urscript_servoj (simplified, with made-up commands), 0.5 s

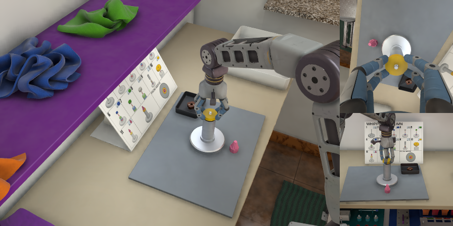R joints 46 26 94 0 61 -53, 690 -403 1009, -1 1 -100, 99 12 -1, 32, tips 18 -24 146, 18 24 146, -18 25 146, -18 -24 146. Torso joints 369. Base. Camera 669 422 1821, 14 -69 -71, -98 -19 -1
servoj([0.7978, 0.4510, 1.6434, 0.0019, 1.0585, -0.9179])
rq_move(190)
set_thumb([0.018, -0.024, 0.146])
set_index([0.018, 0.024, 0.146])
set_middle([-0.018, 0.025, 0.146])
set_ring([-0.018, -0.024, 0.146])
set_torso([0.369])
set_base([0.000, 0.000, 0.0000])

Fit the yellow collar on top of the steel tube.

servoj([0.7979, 0.4575, 1.6525, 0.0019, 1.0432, -0.9176])
rq_move(218)
set_thumb([0.019, -0.024, 0.146])
set_index([0.018, 0.023, 0.146])
set_middle([-0.018, 0.024, 0.146])
set_ring([-0.018, -0.023, 0.146])
set_base([0.000, 0.000, -0.0001])
